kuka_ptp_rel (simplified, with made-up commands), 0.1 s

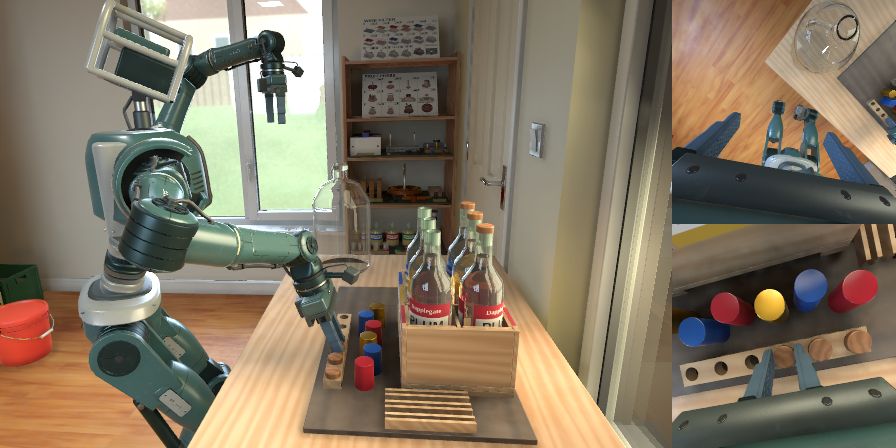R joints 100 97 -126 130 -128 63 73, 332 -416 44, 30 -15 -94, -48 -88 -2, 26. L joints 154 29 -121 88 -38 99 -132, 388 151 460, 0 0 -100, 0 -100 0, 110. Torso joints 381. Base. Camera 30 -1167 509, 36 89 -26, 92 -38 -3

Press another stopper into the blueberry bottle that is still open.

R: PTP_REL {A1 0.82, A2 0.72, A3 1.95, A4 0.73, A5 2.02, A6 2.06, A7 -1.36}
R: GRIP(0.3)
